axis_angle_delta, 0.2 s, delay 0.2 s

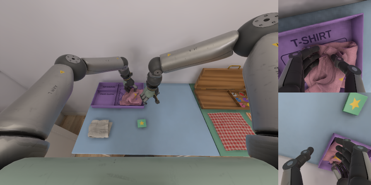R 507 -75 905, 15 1 -99, -40 91 -5, 61, tips 0 -40 145, 23 38 146, 0 39 147, -23 38 146. L 664 63 810, 3 -19 -98, -33 -93 17, 31, tips 0 26 145, 23 -23 146, 0 -23 147, -23 -23 147. Base. Head 0 52. Camera 131 0 1452, 62 0 -79, 0 -100 0

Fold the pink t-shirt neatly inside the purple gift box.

right position: 0.0 0.0 0.0; rotation: -1.00 0.09 0.00 0.1; gripper: 6.1; thumb: 0.0 0.0 0.0; index: 0.0 0.0 0.0; middle: 0.0 0.0 0.0; ring: 0.0 0.0 0.0
left position: -0.1 -0.4 -0.2; rotation: -0.98 0.19 -0.03 3.6; gripper: 1.7; thumb: 0.0 -0.7 0.0; index: 0.0 0.8 0.0; middle: 0.0 0.8 0.0; ring: 0.0 0.6 0.0
base: 0.0 0.0 0.0
